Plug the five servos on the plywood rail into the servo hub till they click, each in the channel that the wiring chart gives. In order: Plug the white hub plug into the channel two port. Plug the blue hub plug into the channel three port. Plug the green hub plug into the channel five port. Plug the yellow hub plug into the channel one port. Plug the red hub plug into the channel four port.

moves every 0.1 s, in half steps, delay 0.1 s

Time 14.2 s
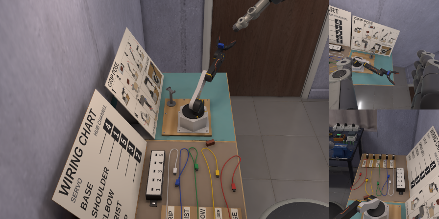C541 R556610500422557524509471595152t500408676i530590678m500590678r470590678e651523407

hold
Ri500503499r500503499
Ri500513494r500513494
Ri500520490r500520490
Ri500528483r500528483
Ri500522485r500522485
Ri500512491r500512491
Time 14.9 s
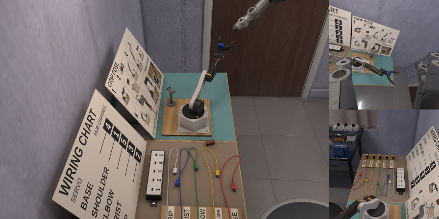C541 R556610500422557524509471595152t500407676i530615665m500590678r470615665e651523407

Ri500506495r500506495
Ri500503497r500503497
Rt500501500m500499500
R482502499491504504500t500509500i500502498m500491500r500502498
R454504496476510511500t500512500m500488500
R429506493463514515500t500511500m500489500
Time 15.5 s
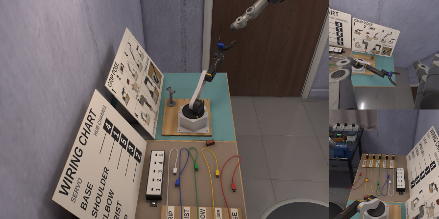C541 R552610500420556522513480597144t500415677i530622660m500582679r470622660e649523409

R412508489455516516500t500509499m500490499
R403508480449518514500t500507499m500489499
R397508472446520511500t500507500m500489500
R396510464449518508500t500507500m500488500
R399514456451516504500t500507500m500488500
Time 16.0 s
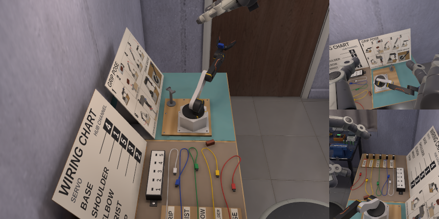C541 R525613493417555509529529591115t500426676i530622660m500565678r470622660e637524423

R404518447455514498500t500508500m500488500
R409520436460512494500t500508500m500488500
R419526427466508489500t500509500m500488498
R429532420472504486500t500509499m500488493
R440538415477500482500t500509500m500488488
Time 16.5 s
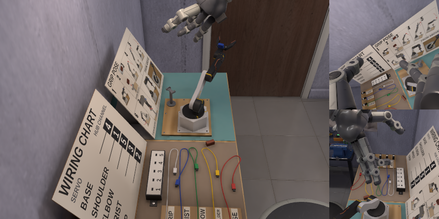C541 R501620475422562496541556572085t500438676i530622660m500546676r470622660e625527429

R449544411482498480500t500510500m500487485
R460550411486496478500t500510500m500489489
R470556408491494475500t500510499m500490494
R480564412497490475500t500511492m500498498
R488570415500488476500t500512487m500496499
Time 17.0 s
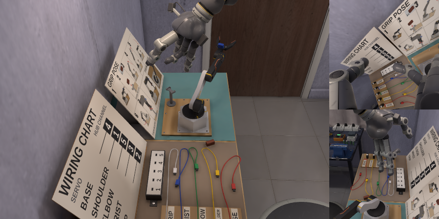C541 R491635450438577485550554568054t500452674i530622660m500529660r470622660e612531429

R497576420504488474500t500512484
R504582426507486473500t500512488
R511588431510486474500t500509493
R515592441513486476500t500507498
R519594445516484477500t500495505i500502498m500496499r500502498
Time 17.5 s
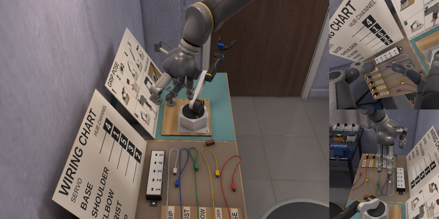C541 R492657432458589483552539576036t500468657i530622660m500527660r470622660e600536424

R522596451518484477500t500500503i500499500m500488495r500499500
R520598458521484478500t500502499i500504496m500500501r500504496
R521600464524482480500t500505497i500505496m500504501r500505496
R521596469525482482500i500508493r500505496
R519592474524484485500i500505496m500503501r500505496
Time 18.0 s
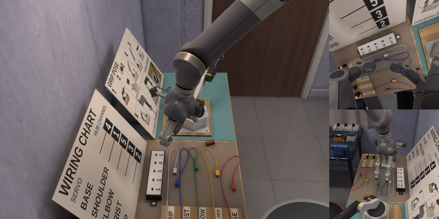C541 R499687419481598498543510590032t500470658i530624658m500526660r470623658e581549408

R515584480523486487500t500501500i500501499r500501499
R513574485522488490500r500501499
R509562487520488491500
R507554490517488494500
R504536494512492497500
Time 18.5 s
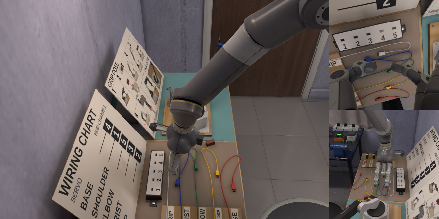C541 R502705416490599514532490594032t500471658i530625657m500527660r470625657e572560395

hold
R500500500
hold
hold
R496510500
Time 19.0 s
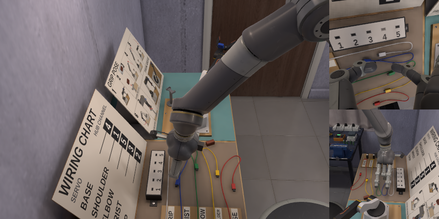C541 R502708415491598517530487595032t500471658i530625657m500527660r470625657e570564390

R487524501502500499500
R484536503
R486540502
R492536501
R498528501
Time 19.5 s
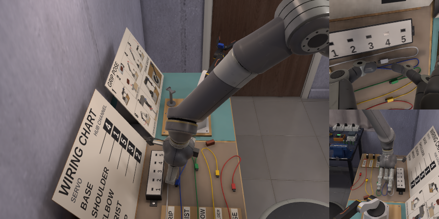C541 R499716416491598518529485594032t500471658i530625657m500527660r470625657e566571390

R500518500
hold
hold
Rt500501500m500499500
Rt500505500m500495500
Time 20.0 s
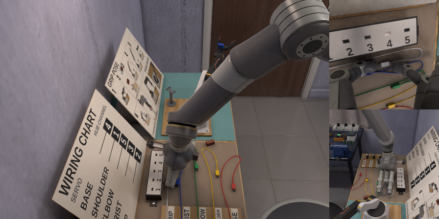C541 R499720416491598518529486594032t500471658i530625657m500527660r470625657e564574390

hold
Rm500495500
Rt500503500m500495500
Rt500503500m500495500
Rt500498500m500499500
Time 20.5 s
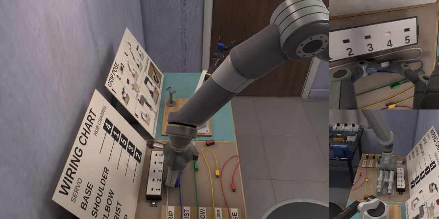C541 R499720416491598518529486594022t500476658i530625657m500521661r470625657e564574390

Rt500501498i500498502m500496497r500498502
Rt500503497i500494505m500492495r500494505
Rt500507497i500493506m500489495r500493506
Ri500493506r500492506
Ri500492506m500490496r500492506
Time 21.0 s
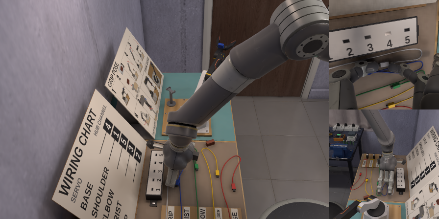C541 R499720416491598518529486594021t500475658i530619662m500520660r470618663e564574390

Ri500492506r500492506
Ri500492506r500492505
Ri500492505r500492505
Rr500492505
R502488499i500497502r500492505
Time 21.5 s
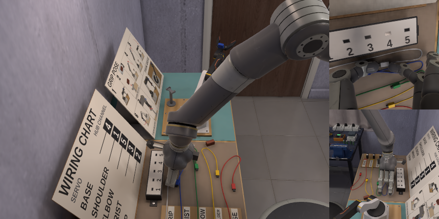C541 R499720416491598518529486594021t500475658i530606671m500520660r470606671e564574390

R504470498i500496502r500493504
R518466487
R543480474
R551500468i500497502r500498501
R546514470i500496502r500498501
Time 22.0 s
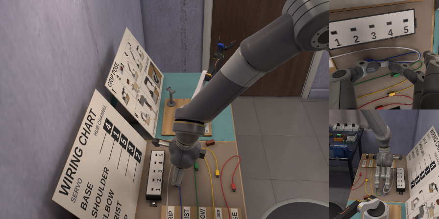C541 R507714411491598518530486594021t500475658i530602673m500520660r470599675e570567386

R531524482
R514526492t500506497i500499500
R505520496t500503499m500495498
R502508499t500499500i500502499m500501500r500501500
Rt500498500m500502500
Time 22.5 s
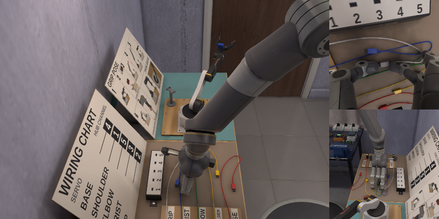C541 R511719408491598518529486594021t500475658i530599675m500520660r470599675e569569383

Rt500497500m500503500
Rt500495500i500507496m500507500r500507496
Rt500497500i500515490m500505500r500515491
Ri500516489r500519487
Ri500516489r500513491
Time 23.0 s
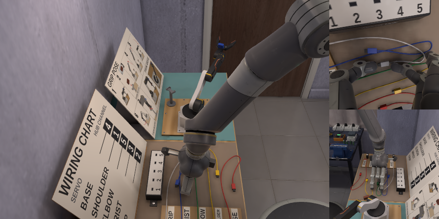C541 R511719408491598518529486594031t500471658i530612666m500526660r470613667e569569383

Ri500511492
Ri500507494r500505496
R500492500r500505496
R500480500t500502500i500502498m500499500r500507493e507484510
R500476500496508500500t500506500m500494500e506482517
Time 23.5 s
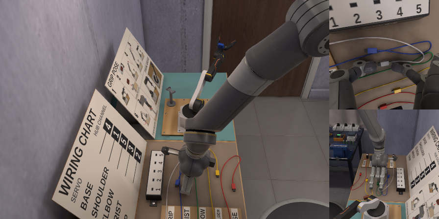C541 R511718408491598518529486595032t500471658i530620661m500526660r470619662e570568383

R500482500490520498500e500488524
R498488501487526495500m500494500
R498492501484530494500t500503500m500496500
R501494502484532494500t500503500
R501494502484534494500
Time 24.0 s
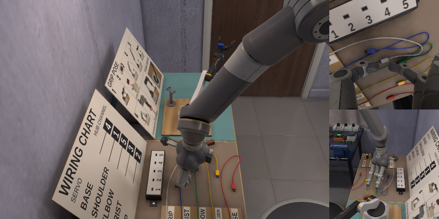C541 R511714408497600509549494587019t500477658i530622660m500519660r470619662e570565390

R501496502484534494500t500500499m500497499
R501496502484532494500t500502498i500500499m500494497r500503497
R499496503484532494500t500501499i500503498m500498499r500505495
R499496503486532493500t500502500i500505496m500502500r500505496
R501496502486532493500i500505496r500509492
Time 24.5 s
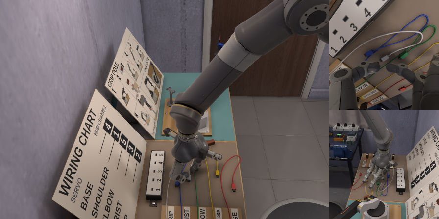C541 R511713408504600493576502565013t500479657i530622660m500515659r470619662e567565400

R499496503486534493500m500502501r500505496
R500496504486534493500r500503497
R501498506485532491500
R500498504487532491500i500502498
R500498504487532491500i500502498
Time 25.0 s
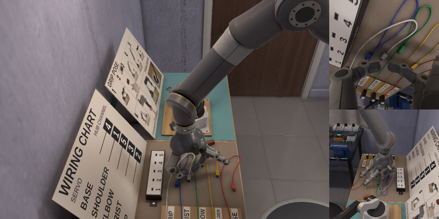C541 R511712409506598479593502537014t500480658i530623658m500518660r470624657e566567407

R500500504485532491500
R501500506485532491500
R501500506486532489500
R500498504486532489500
R498500505484532490500i500503497
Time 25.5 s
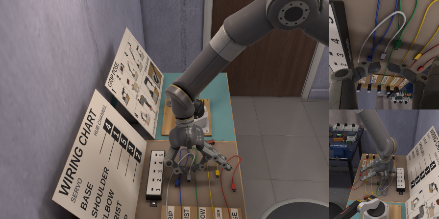C541 R511712409507593464600495506014t500480658i530623659m500518660r470624657e564570413

R499502507484530490500
R501502506489522494500
R501500502495510498500
hold
hold
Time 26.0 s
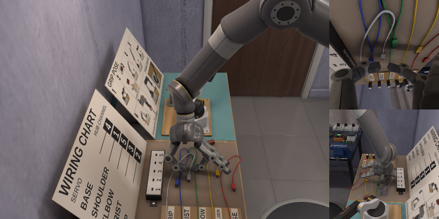C541 R511712410505590456599490490014t500480658i530622659m500518660r470625657e563571418

R500502500
R501514502
R502526504
R500532504
R499528503500502500500
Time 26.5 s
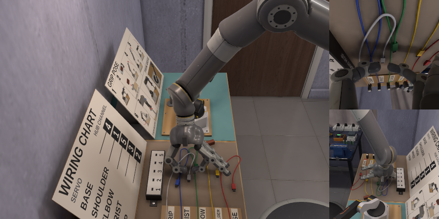C541 R511717411505589456599490491014t500480658i530622659m500518660r470625657e561575419

R501522502
R501516502
R500508500
hold
Rt500499501
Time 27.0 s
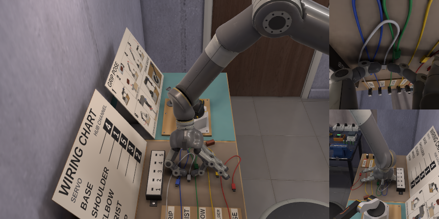C541 R511720411504590456599490490013t500481657i530622659m500518660r470625657e560577419

Rt500503501i500502498m500496500
Rt500504501m500495500
Rt500504501m500495500
Rt500504500m500495500
Rt500501499m500496498
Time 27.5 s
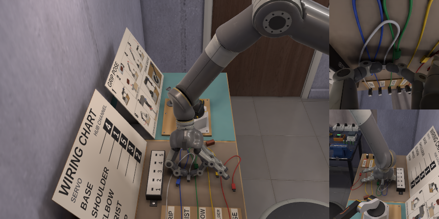C541 R511720411504590456599490490006t500484658i530621660m500514660r470625657e560577419

Rt500502499i500501499m500495497r500497503
Rm500494497r500495504
R503496501i500499500r500494505
R503488501m500495498r500497503
R500478500t500503499i500501499m500495498r500497502
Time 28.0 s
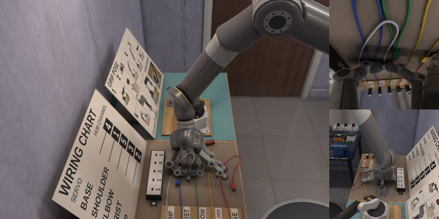C541 R511719411504590456599490490005t500484658i530617664m500512660r470619661e560576419

R500472500t500504498i500502498m500494497r500495503
R500468500i500501499m500493497r500495504
R500470500t500505497i500499500m500492496r500493505e512478503
R500480500r500493505
Rt500506497i500501500m500491495r500493505
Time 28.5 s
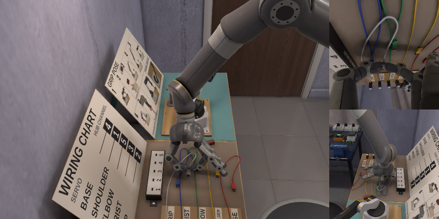C541 R511712411504590456599490490005t500484658i530611668m500512660r470612667e563572419

Rt500507497i500502499m500490495r500493504
Rt500507496i500501499m500489494r500494504
Rt500508496i500498501m500488494r500495503
R500498500501498502500i500496503m500487493r500494503
R495490502510490507500i500494504r500496502
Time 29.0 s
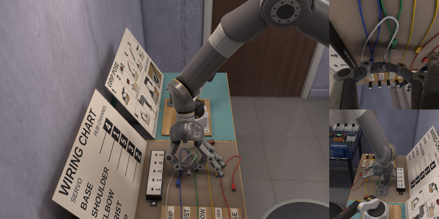C541 R511712411504590456599490490004t500484658i530610669m500512660r470603672e563571419

R490482507519482513500r500496502
R488480508523480518500t500509495i500499501m500486492r500496502
R488482508523480518500t500510494i500499500m500484490
R489484509525480517500t500511494
R489486509525478517500t500511493i500500499m500483489
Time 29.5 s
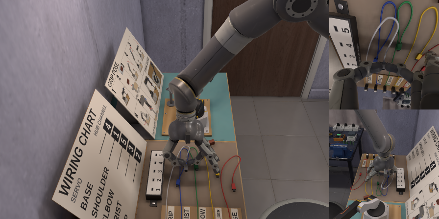C541 R508707414496597475599506508004t500484658i530605672m500512660r470597676e568563410

R490488507525478517500t500512493i500498501m500482489r500502499
R491490509525480517500i500497501m500481488r500503498
R489490509523482518500i500496502r500504498
R490492507524480520500t500513492m500480487
R490492507524480520500m500479487
